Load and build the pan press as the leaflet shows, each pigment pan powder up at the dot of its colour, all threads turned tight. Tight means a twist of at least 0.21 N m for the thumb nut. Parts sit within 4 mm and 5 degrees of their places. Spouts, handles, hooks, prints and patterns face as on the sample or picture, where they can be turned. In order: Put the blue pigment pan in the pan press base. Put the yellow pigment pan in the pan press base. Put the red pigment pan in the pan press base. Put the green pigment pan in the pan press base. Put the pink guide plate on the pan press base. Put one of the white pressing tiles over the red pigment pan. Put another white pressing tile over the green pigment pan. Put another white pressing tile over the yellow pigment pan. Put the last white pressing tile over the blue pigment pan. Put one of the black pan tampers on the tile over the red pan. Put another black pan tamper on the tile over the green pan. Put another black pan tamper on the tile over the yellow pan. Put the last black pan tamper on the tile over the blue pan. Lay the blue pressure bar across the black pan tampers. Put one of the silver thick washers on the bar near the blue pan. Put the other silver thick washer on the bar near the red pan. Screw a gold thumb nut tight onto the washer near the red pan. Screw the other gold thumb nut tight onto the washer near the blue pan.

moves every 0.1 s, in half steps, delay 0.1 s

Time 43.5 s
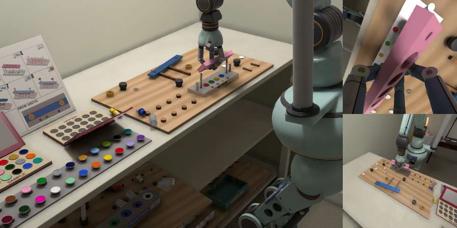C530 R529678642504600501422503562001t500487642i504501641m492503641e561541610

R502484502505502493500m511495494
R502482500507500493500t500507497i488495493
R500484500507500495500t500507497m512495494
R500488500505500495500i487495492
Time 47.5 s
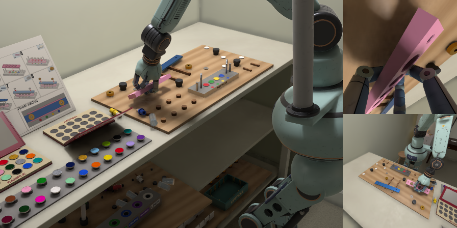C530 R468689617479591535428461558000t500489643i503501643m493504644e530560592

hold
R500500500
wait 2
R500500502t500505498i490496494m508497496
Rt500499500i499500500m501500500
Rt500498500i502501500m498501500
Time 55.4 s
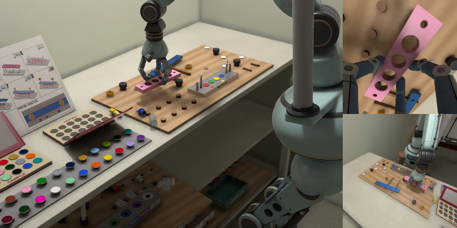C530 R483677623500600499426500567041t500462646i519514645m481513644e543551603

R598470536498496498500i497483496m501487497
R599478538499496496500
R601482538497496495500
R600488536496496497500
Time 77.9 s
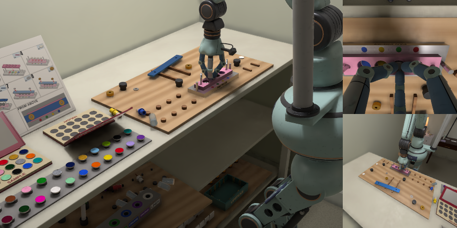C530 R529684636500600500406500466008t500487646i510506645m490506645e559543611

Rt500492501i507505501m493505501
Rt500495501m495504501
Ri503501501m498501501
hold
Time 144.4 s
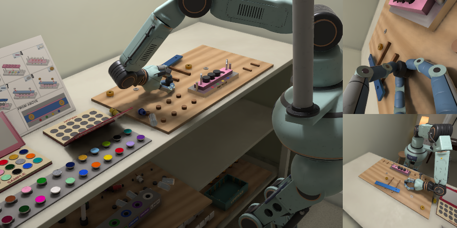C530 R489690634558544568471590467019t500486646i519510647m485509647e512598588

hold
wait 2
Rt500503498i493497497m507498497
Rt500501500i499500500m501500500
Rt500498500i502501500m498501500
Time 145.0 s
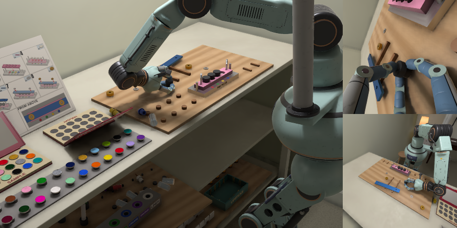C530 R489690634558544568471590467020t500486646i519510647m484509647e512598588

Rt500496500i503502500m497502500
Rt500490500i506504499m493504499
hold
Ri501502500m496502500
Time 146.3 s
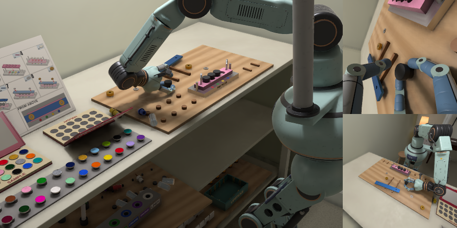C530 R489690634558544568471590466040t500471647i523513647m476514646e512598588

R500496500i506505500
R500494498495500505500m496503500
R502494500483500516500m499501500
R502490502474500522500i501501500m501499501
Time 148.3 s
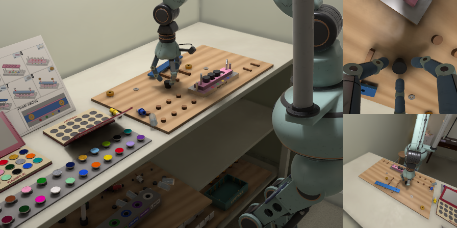C530 R489686634500600500435499424046t500469646i527516647m473516647e540556609

hold
hold
R500506502t500502499i498498499m503498499
R498510502t500505499i493496498m507496498
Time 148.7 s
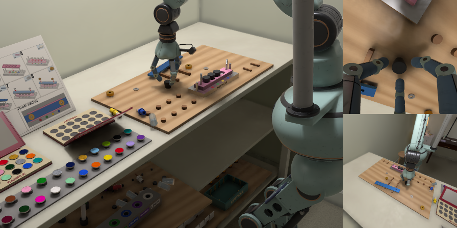C530 R489686634499600499435499424046t500469646i527516647m473516647e540556609

R498512502t500501500i498499500m502499500
R498510500t500503500i495497499m505497499
Rt500500501i500500501m500500501
Rt500504499i496497499m505497499
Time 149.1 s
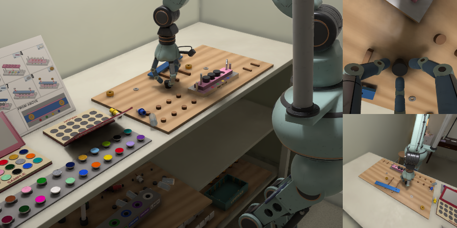C530 R489688634500600499435499424037t500473646i522513646m478513646e539558610

Rt500499501i502501501m497502501
hold
Rt500503501i498499501m502499501
Rt500505500m503498500
Rt500506500
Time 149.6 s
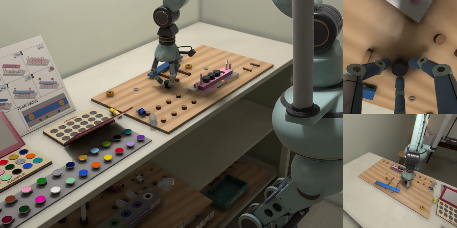C530 R489688634500600499435499424032t500476647i521512647m479512647e539558610

Rt500505500i496498500m504497500
Rt500505500i496498500m504498500
Rt500505500i496498500m504498500
Rt500502499i498499499m502499499
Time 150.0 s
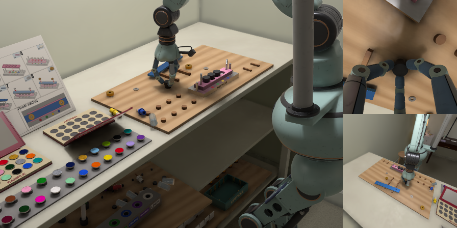C530 R489688634500600499435499424025t500480647i518511647m482511647e539558610

Rt500505498i494496497m506496497
Rt500508496i490494495m510494495
Rt500509496i489493494m511493494
hold
hold
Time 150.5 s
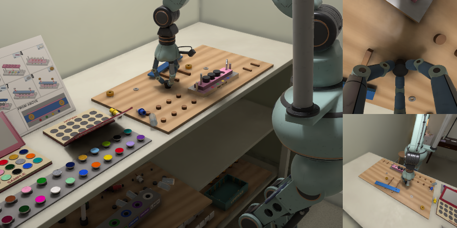C530 R489688634500600499435499424023t500481647i517510646m483510646e539558610

R510484504502504500500i490495495m510494495
R521466505502508500500
R543454511500512500500
R564452516498514500500
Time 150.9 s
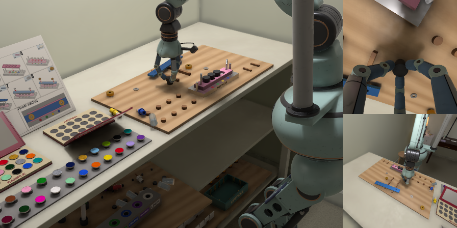C530 R493682635499600500431500427023t500481647i517510646m482510646e544553609

R585452524498518500500
R597458528500520500500
R603466528500520498500
R605474527500520498500
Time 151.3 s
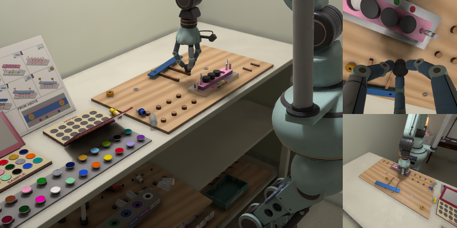C530 R510674640499600500423499436023t500481647i517510646m482510646e555544609

R605484527500520498500
R605496529500520498500
R591518525498518498500
R570534519498516500500
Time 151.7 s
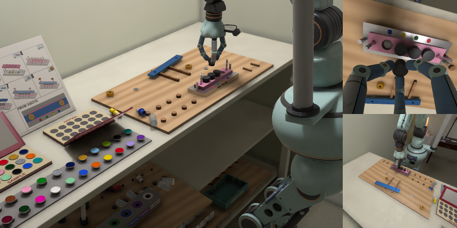C530 R535672647499600500413499450023t500481647i517510646m482510646e568538610

R541538513500510500500
R517532505500506498500
R504518501
hold
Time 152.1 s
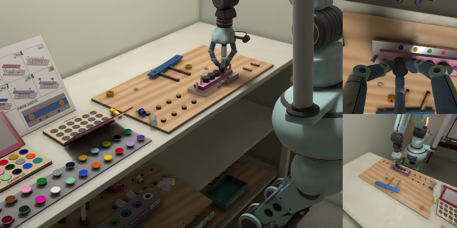C530 R541679649499600499411499455023t500481647i517510646m482510646e568540614

R500500500502500500500
hold
hold
R500502500502498502500
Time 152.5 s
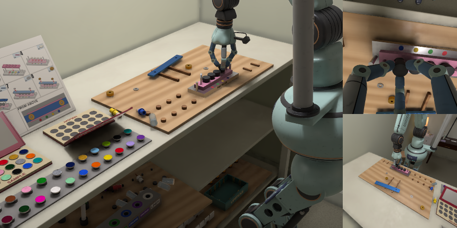C530 R541679649499600500411499455023t500481647i517510646m482510646e567540614

R500504502506496503500
R502508502504496503500
R500512500
R500512500
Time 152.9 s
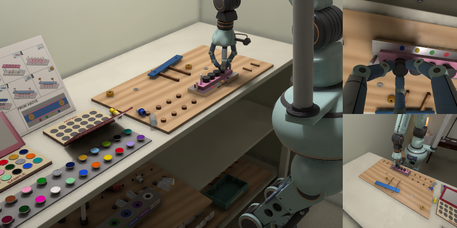C530 R541681649497600502412499453023t500481647i517510646m482510646e567541615

R500510500
hold
hold
hold
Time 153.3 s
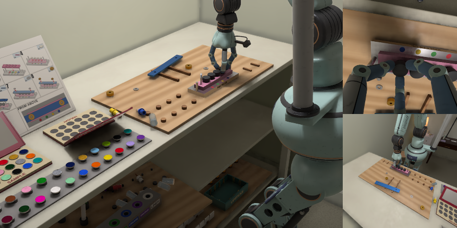C530 R541682649497600502412499453023t500481647i517510646m482510646e566541616

Rt500504498i495497498m505497498
Rt500501500i499500500m501500500
Rt500498500i502501500m498501500
Rt500496500i503502500m497502500
hold
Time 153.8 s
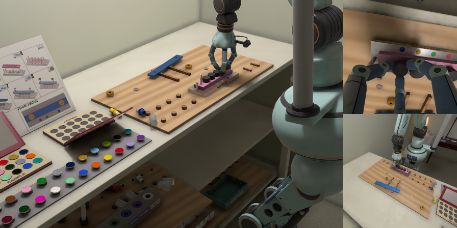C530 R541682649497600502412499453027t500479647i519511647m481511647e566541616

Rt500498500
Rt500498500
Rt500499500
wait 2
R500482500t500488500i510506500m490506500
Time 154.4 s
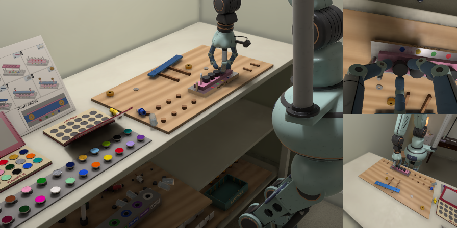C530 R541682649497600502412499453032t500476647i521512646m479512646e566541616

R500462500t500487500i511506500m489506500
R493442503500506500500
R485436508500514500500
R463452518500524500500
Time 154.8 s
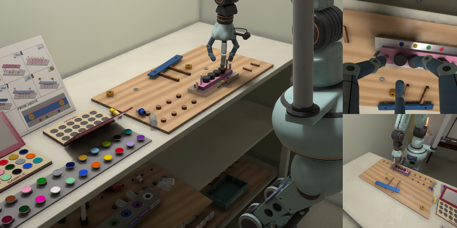C530 R539671650497600502410498457056t500463647i531518646m469518646e571536609

R440474531498532500500
R429492537498536500500
R427500537498536500500
R430504535500536500500
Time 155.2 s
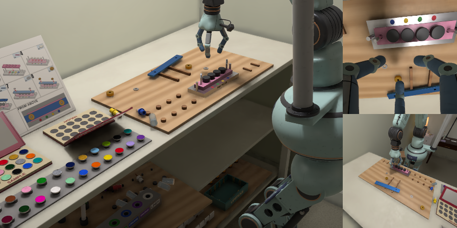C530 R525667657498600501402499481057t500463647i532518646m468518646e565540612

R430506535500536502500
R429510537500536502500
R427512537500536500500
R429514537500536500500
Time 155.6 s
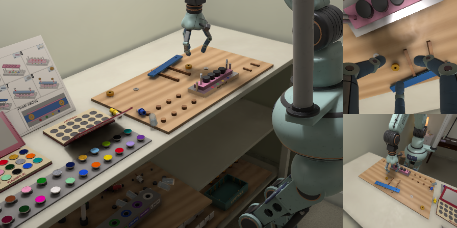C530 R511669663499600501400499505057t500463647i532518646m468518646e559546617

R430516535500534502500
R430518535500534502500
R430520535500536500500
R434522534500536500500
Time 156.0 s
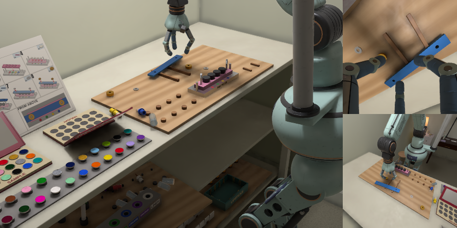C530 R494673672499600501406499535057t500463647i532518646m468518646e547560624

R440524531500532502500
R458522522500524502500
R476518512502514500500
R491510505502506500500
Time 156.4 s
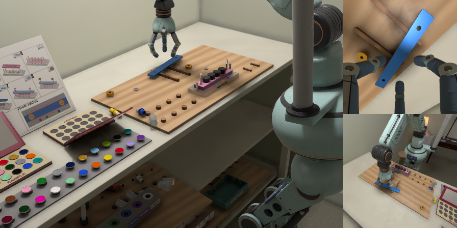C530 R484678677500600500414500551057t500463647i532518646m468518646e541570628

R498504502
hold
hold
R498520498
R497538495500500502500
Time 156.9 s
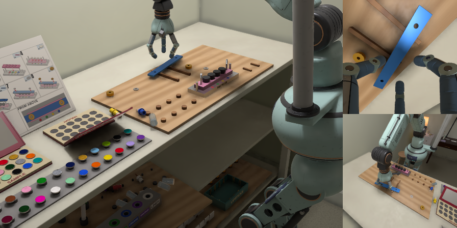C530 R484679677499600501415499552057t500463647i532518646m468518646e541571628

R499546496
R500540498
R500530500
R498520500
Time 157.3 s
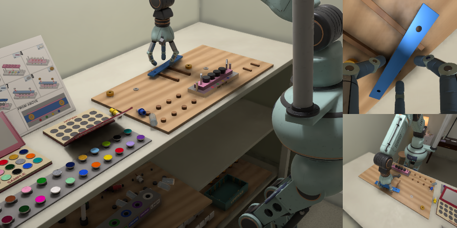C530 R484688676499600500415499552057t500463647i532518646m468518646e539576629

R500510500
R500502500
hold
hold
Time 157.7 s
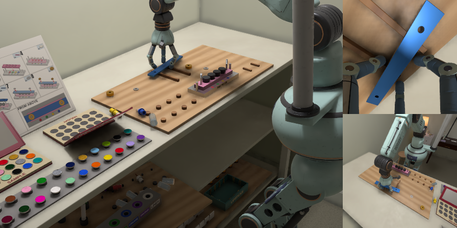C530 R483690676499600501415499552057t500463647i532518646m468518646e538576630

Rt500506500i495497500m505497500
Rt500512500i490494500m510494500
Rt500512500i490494500m510494500
Rt500513500i490494500m510494500
Rt500498500i489494500m499500500
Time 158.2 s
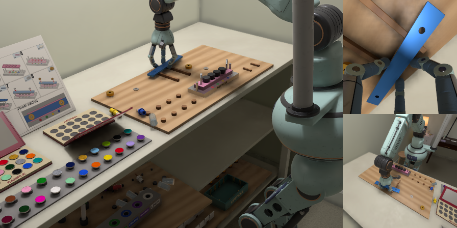C530 R483689676499600501415499552040t500472648i524515647m476514647e539576630

Rt500507497i494495497m507496497
Rt500517492i484488490m519488490
Rt500528487i477484483m529482482
Ri478483485m529481482
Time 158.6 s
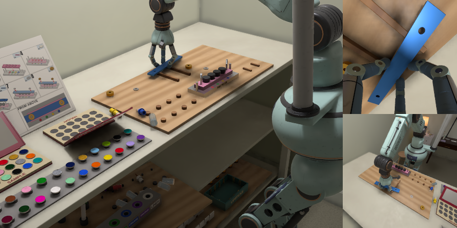C530 R483690677498600501415498552030t500474646i515515644m483514645e539577630

Rt500527486i481479485m523479483
Rt500527487i484483487m516483488
Rt500528486i486484488m513484489
hold
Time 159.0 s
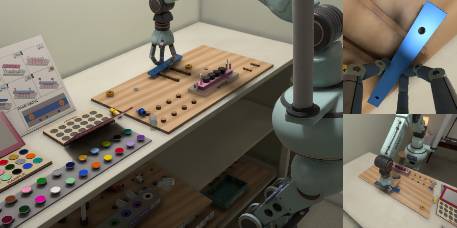C530 R483690676499600501415499552020t500473647i507512641m494512640e538576630

R502498498
R511488492500502498500
R523476481498504498500
R540466466497504495500
